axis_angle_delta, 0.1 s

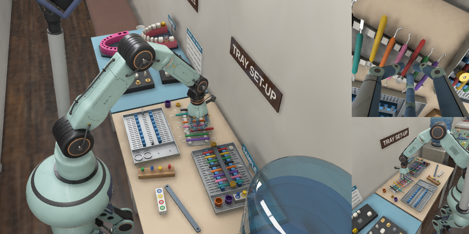R 476 203 50, 6 1 -100, -5 -100 -1, 20, tips 0 -23 147, 13 8 147, -14 8 147. Base. Camera 212 -934 1168, 10 73 -67, 99 -16 -2

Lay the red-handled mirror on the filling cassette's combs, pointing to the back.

position: 0.0 0.0 0.0; gripper: 1.7; thumb: 0.0 0.0 0.0; index: -0.2 -0.1 0.0; middle: 0.2 -0.1 0.0
base: 0.0 0.0 0.0
